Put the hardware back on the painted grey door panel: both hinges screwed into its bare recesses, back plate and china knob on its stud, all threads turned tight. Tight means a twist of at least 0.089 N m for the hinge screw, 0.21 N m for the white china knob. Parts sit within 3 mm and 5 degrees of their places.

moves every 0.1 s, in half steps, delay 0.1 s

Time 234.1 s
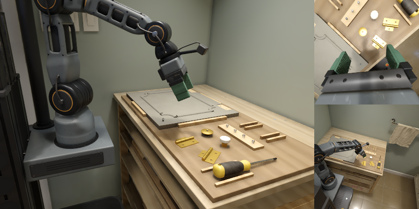C519 R524549418546588490477500403094e422481442

R501532487493470524460
R502548482492456533460
R499556478490446539500
R500560474494440541460
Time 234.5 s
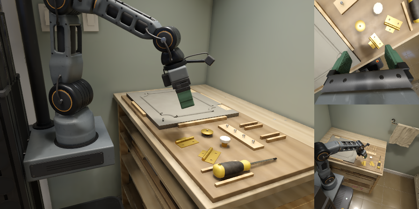C519 R524558415526596495510492401078e434482439

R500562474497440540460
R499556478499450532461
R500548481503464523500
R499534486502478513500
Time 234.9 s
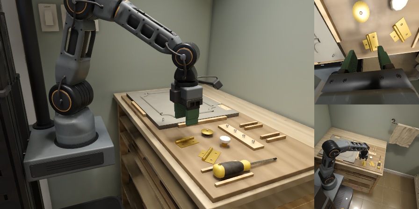C519 R524570410503600500547498412054e450485433

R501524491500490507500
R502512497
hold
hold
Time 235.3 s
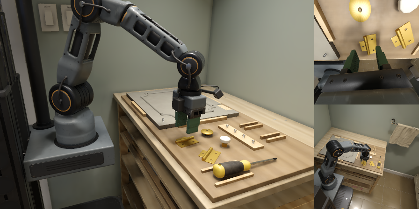C519 R524574408499600500551500414036e453486432

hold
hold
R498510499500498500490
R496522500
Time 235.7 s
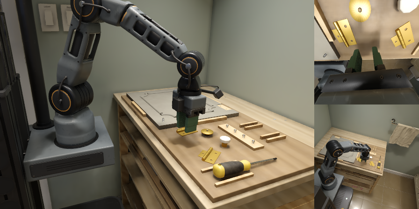C519 R524574408500600500552500414021e453487432

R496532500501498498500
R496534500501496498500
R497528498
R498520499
